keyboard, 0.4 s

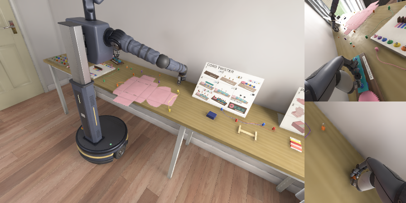R 313 708 1297, 0 100 0, 27 0 96, 5, tips 15 36 124, 24 53 126, 6 57 126, -10 42 59, -22 40 54. L -376 662 1757, 0 100 0, -77 0 64, 21, tips 14 -28 123, 24 -65 125, 6 -64 124, -10 -42 56, -22 -42 51. Base. Camera 723, 5 59 81, 100 -8 0

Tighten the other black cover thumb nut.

R> x5 L> a3 r1 s1 q38 z6 thumb 0 1 0 index 0 -1 0 middle 0 -2 1 ring 0 2 2 little 0 2 4
